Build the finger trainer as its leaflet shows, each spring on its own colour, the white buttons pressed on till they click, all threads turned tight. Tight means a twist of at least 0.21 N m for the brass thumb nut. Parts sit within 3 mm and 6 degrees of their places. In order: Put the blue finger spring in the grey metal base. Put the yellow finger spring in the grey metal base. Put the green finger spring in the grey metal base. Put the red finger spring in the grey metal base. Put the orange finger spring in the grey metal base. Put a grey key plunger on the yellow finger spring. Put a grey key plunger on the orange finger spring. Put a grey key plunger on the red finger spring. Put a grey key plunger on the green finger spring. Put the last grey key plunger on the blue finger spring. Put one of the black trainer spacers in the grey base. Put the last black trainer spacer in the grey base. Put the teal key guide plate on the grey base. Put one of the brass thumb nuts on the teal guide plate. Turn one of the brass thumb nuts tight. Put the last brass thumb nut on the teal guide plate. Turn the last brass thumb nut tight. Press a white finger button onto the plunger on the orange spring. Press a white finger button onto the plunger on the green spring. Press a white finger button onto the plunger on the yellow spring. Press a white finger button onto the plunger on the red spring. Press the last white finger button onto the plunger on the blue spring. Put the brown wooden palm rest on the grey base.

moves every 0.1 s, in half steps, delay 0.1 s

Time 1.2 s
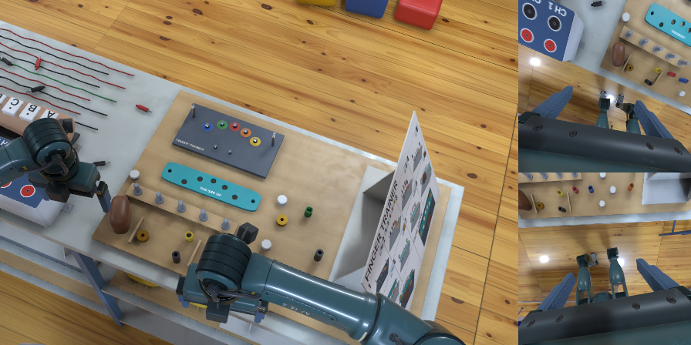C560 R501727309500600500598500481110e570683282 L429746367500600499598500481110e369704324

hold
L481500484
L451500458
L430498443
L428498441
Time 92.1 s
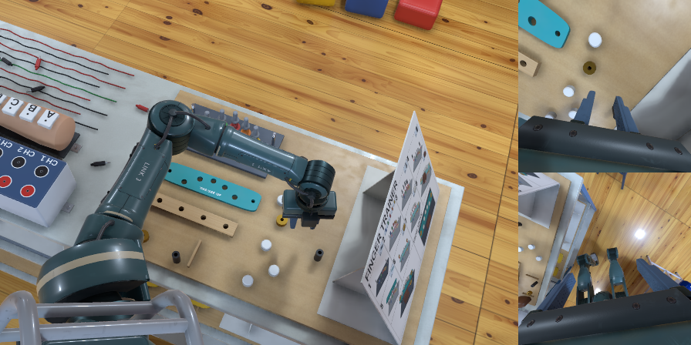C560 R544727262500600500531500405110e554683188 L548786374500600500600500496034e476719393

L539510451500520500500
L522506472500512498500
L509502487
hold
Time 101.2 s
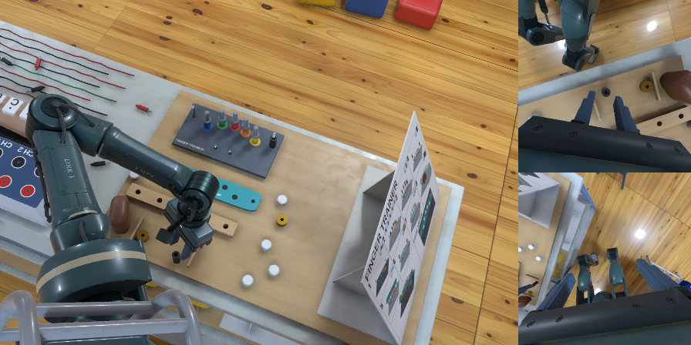C560 R544727262500600500531500405110e554683188 L476788360476595481438500579034e420714391

hold
L491510496
L483520493
L489524496
L496524499
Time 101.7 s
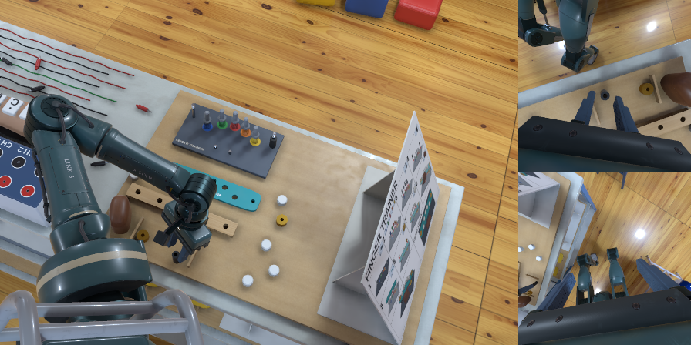C560 R544727262500600500531500405110e554683188 L474790359475595481438500579034e420713391

L500526500
L500524500
L500518500
L500510500
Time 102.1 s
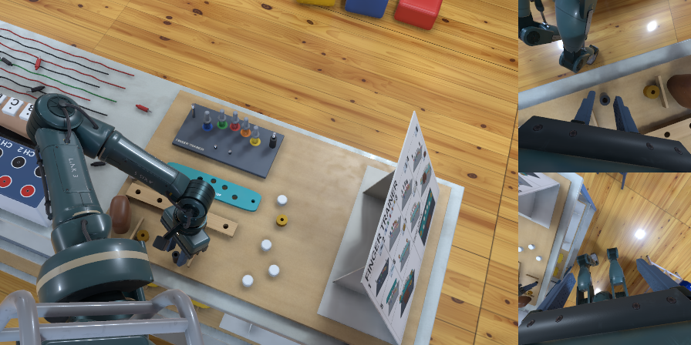C560 R544727262500600500531500405110e554683188 L474796359475595481438500579034e422714392

hold
hold
L500500500500500500466
hold
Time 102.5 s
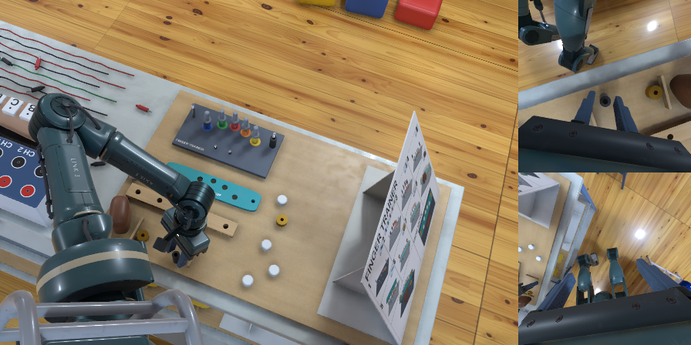C560 R544727262500600500531500405110e554683188 L474797359475595481438500579034e422714392

hold
hold
hold
hold
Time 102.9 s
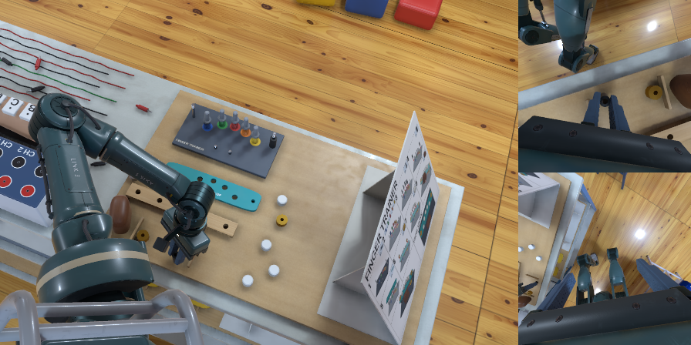C560 R544727262500600500531500405110e554683188 L474797359475595481438500579016e422714392

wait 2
L501482504500502500500
L500464512500508500500
L500450539500518500500
L502446572500528500500
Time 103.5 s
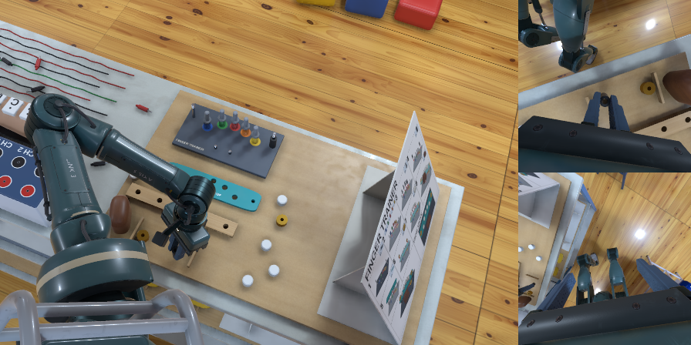C560 R544727262500600500531500405110e554683188 L474792362475595482442500582016e421713391

L503460595500532502500
L503476605502532502500
L503484609502532500500
L504488611502532500500
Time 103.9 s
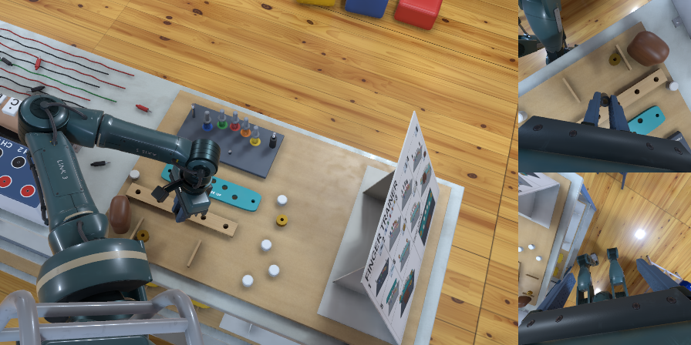C560 R544727262500600500531500405110e554683188 L475784382471595488463501593016e417712390

L504488611502532500500e513506509
L504488613502532500500e516508509
L504490613502532500500e522506511
L504490611502534502500e528504512
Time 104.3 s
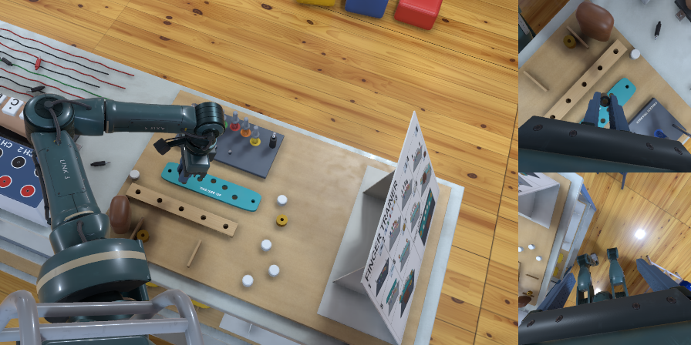C560 R544727262500600500531500405110e554683188 L475781407470595494486501599016e420713391

L506488613504534501500
L506488613504532501500
L506488611502532500500
L506488611502532500500
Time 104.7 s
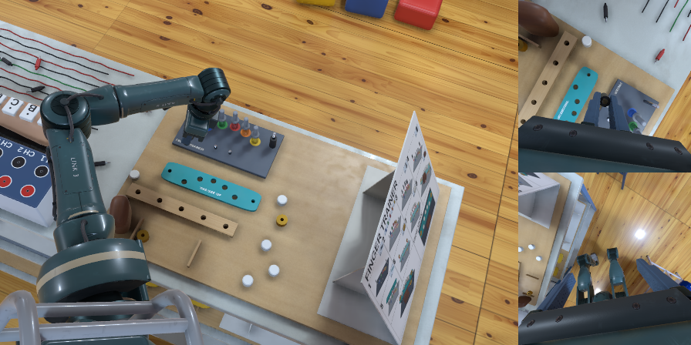C560 R544727262500600500531500405110e554683188 L476778431469595502510501599016e427714394

L506490609502532500500
L505490605502530502500
L506492583504524503500
L503494554504516501500
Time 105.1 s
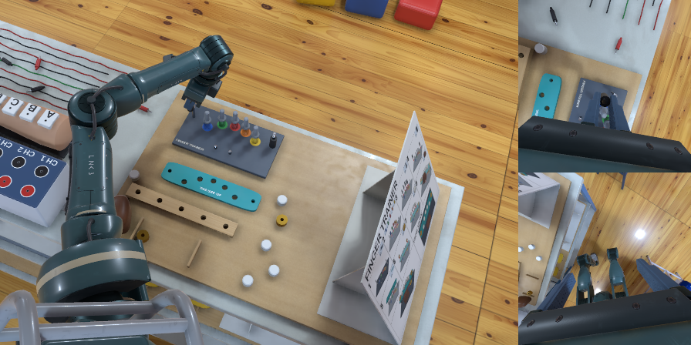C560 R544727262500600500531500405110e554683188 L477775454471595508532502595016e438715396

L502498529
L502500511
L500500502500502500500
L500500500
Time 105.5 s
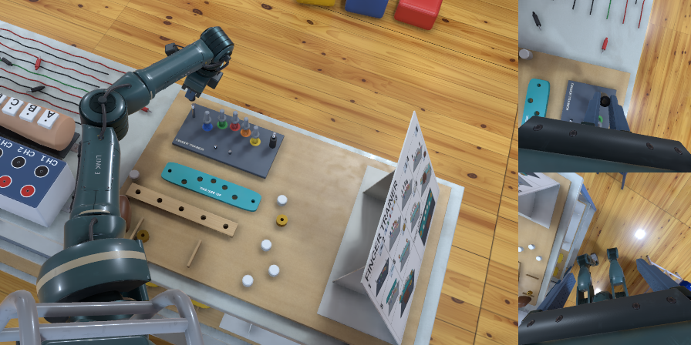C560 R544727262500600500531500405110e554683188 L478775459471595511537500593016e443716397

hold
L502502498
L500512498
L501520496
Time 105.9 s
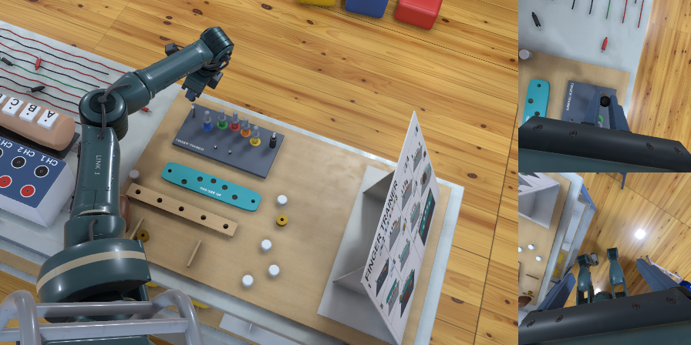C560 R544727262500600500531500405110e554683188 L478775459472595511538500593016e443716397

L502522498
L502520498
L500516500
L500514500
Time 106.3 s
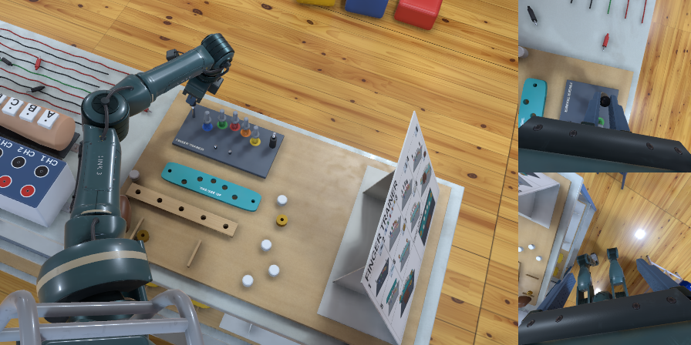C560 R544727262500600500531500405110e554683188 L478780458471595511538500593016e443717397

L500508500
hold
hold
L500518500
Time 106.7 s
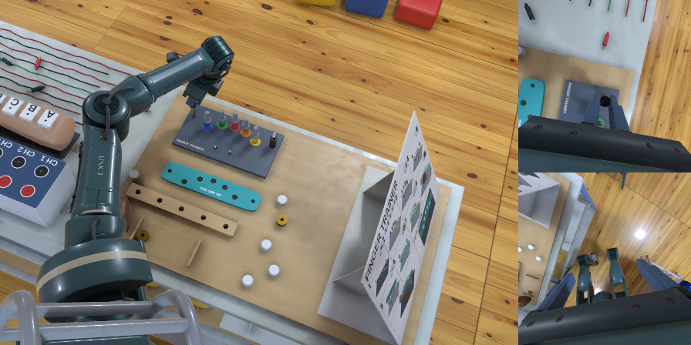C560 R544727262500600500531500405110e554683188 L478781458471595511538500593016e444717397

L500536500
L500548500
L498548500e514506503
L500540498
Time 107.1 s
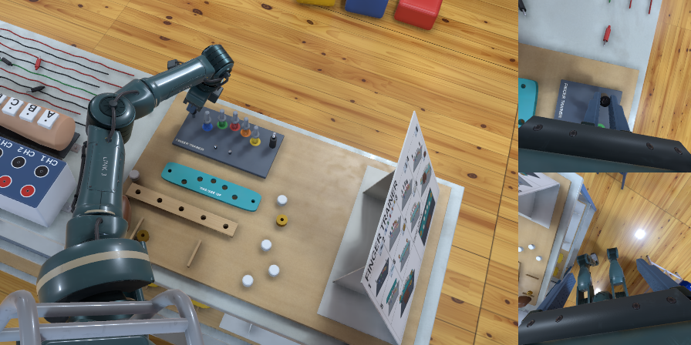C560 R544727262500600500531500405110e554683188 L478789458471595511538500593016e445719397

L500528498
L498516500
hold
hold
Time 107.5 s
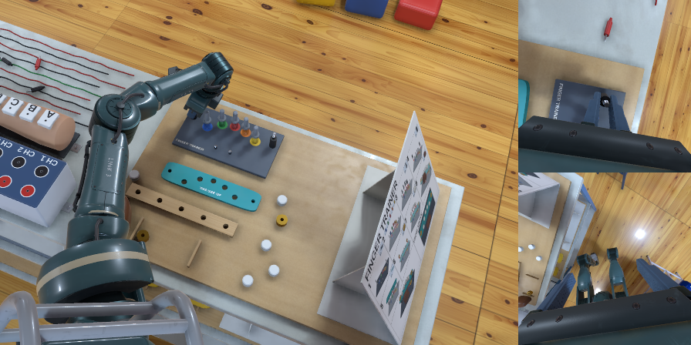C560 R544727262500600500531500405110e554683188 L478794459472595512537500593016e447720397

L498506498500500500514
hold
hold
hold
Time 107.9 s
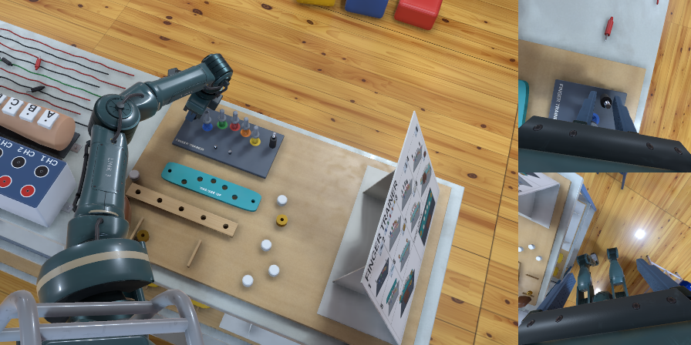C560 R544727262500600500531500405110e554683188 L478795458471595512537500593030e447720397

L502494502
L502478502
L502458498498500498540
L504432489497498493540
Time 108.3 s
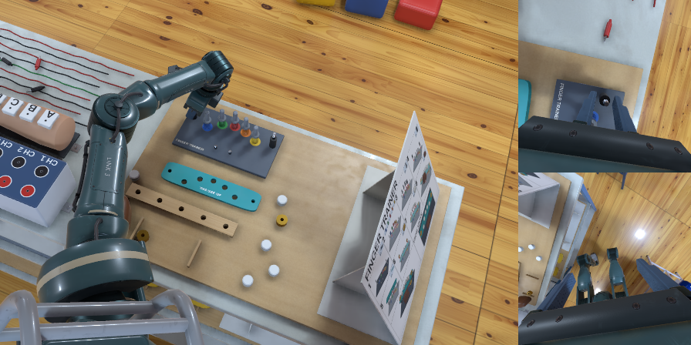C560 R544727262500600500531500405110e554683188 L478791458472595512538500593030e446719397

L509414473496498489538
L516434442495498487500
L524470413493498486500
L529504398493500486500
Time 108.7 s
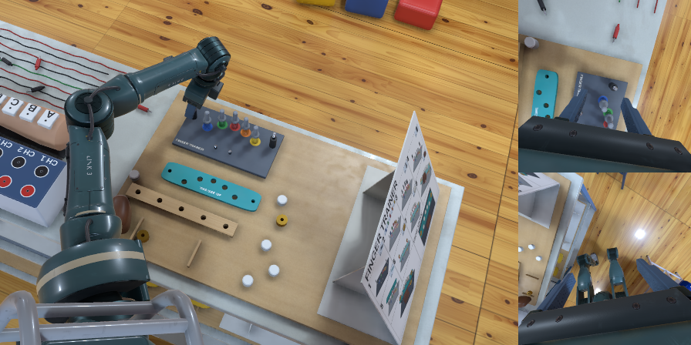C560 R544727262500600500531500405110e554683188 L481777449480598508537500593066e437715396

L530526394493500486500
L528536393493498486500
L528540391493498486500
L528544393493498486500
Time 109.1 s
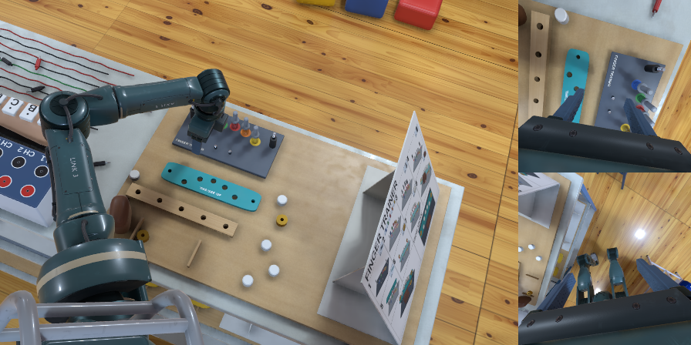C560 R544727262500600500531500405110e554683188 L487782426490599504536500593072e426714393

L526544403493498486500
L519542428494500489500
L511534457496500491500
L506520481
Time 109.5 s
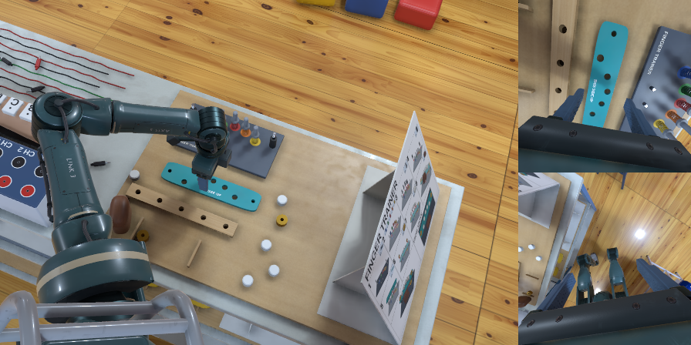C560 R544727262500600500531500405110e554683188 L492791409499600501536500593072e423713392

L501506494
hold
hold
L500518502
L500534502
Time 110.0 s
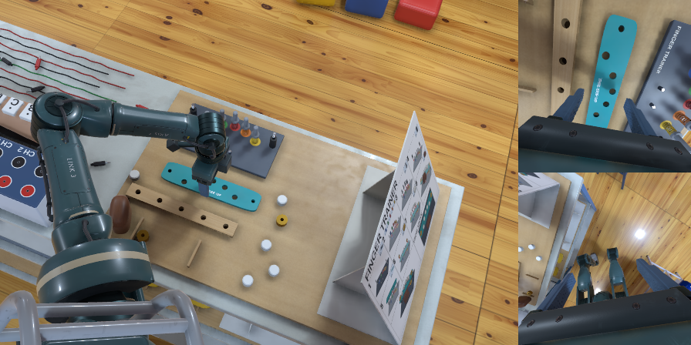C560 R544727262500600500531500405110e554683188 L492792407500600500535500594072e423713392

L498538502
L498534500
L500522500
L500512500
